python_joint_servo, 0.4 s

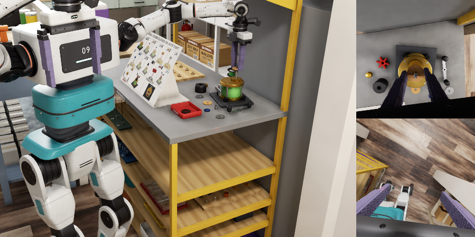R joints 130 43 -89 94 -56 115 -121, 385 -215 390, 0 0 -100, 0 -100 0, 128. L joints 41 102 -42 64 -81 93 -145, 263 729 167, 0 0 -100, 93 -36 0, 42. Torso joints 390. Base. Camera 1231 -768 727, -60 68 -43, 75 67 1
right.servo_j([2.274, 0.742, -1.546, 1.636, -0.979, 2.008, -2.105])
right.gripper.move(0.128)
left.servo_j([0.707, 1.788, -0.736, 1.120, -1.416, 1.631, -2.526])
left.gripper.move(0.042)
torso.move(0.390)
base.move(0.000, 0.000, 0.000)

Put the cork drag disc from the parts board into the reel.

left.servo_j([0.704, 1.792, -0.874, 1.147, -1.352, 1.500, -2.525])
left.gripper.move(0.032)
